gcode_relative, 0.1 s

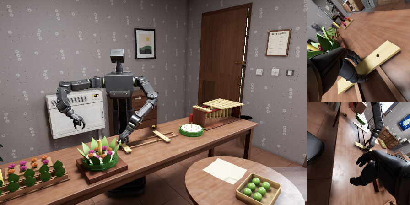R 535 -282 936, 0 0 -100, 7 100 0, 41, tips 13 12 105, 20 66 105, 5 66 105, -8 34 55, -18 33 50. L 604 50 810, 0 0 -100, -42 91 0, 39, tips 13 -14 105, 20 -65 105, 5 -66 105, -8 -34 55, -18 -33 50. Base. Camera 1977 174 1488, -96 8 -25, 8 100 -1

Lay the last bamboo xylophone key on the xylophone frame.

T1 G91 G1 X-0.2 Y-0.2 Z-14.4 A0.0 B0.0 C0.0 S41.6
T2 G91 G1 X0.0 Y0.0 Z0.0 A0.0 B0.0 C0.0 S22.4
T2 M100 (middle) 0.0 -1.2 0.0
